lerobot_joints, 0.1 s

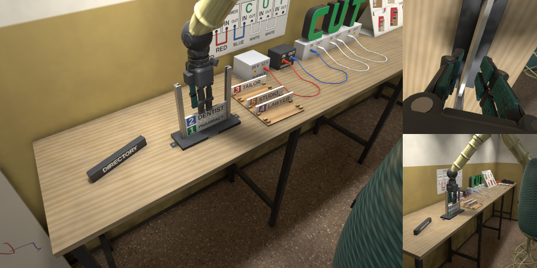R joints 143 -12 10 104 5 -38 -72, 722 -48 122, 0 0 -100, -99 13 0, 30. Torso joints 634. Base. Camera 161 385 613, 60 -45 -66, -64 -77 -5
{"j1.pos": 143.3, "j2.pos": -11.8, "j3.pos": 9.7, "j4.pos": 103.8, "j5.pos": 5.3, "j6.pos": -38.3, "j7.pos": -71.9, "grip.pos": 27, "t1.pos": 634.4, "forward.pos": 0.0, "left.pos": 0.0, "turn_left.pos": 0.0}

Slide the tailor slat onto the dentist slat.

{"j1.pos": 147.9, "j2.pos": -11.2, "j3.pos": 10.1, "j4.pos": 104.3, "j5.pos": 5.9, "j6.pos": -40.3, "j7.pos": -72.4, "grip.pos": 27, "t1.pos": 634.7, "forward.pos": 0.0, "left.pos": 0.0, "turn_left.pos": 0.0}
